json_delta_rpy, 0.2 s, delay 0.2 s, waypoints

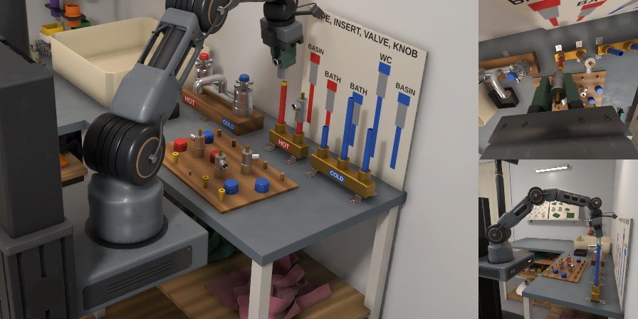R 629 211 1003, 21 1 -98, 0 -100 -1, 24. Base. Camera -546 -1057 1667, 56 67 -48, 79 -62 5

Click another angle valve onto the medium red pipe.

{"arm": {"position": {"x": 6.0, "y": -2.1, "z": -8.0}, "rotation": {"roll": 0.0, "pitch": -0.3, "yaw": -0.1}, "grip": 0.14}, "base": {"forward": 0.5, "left": 0.0, "turn_left": 0.0}}
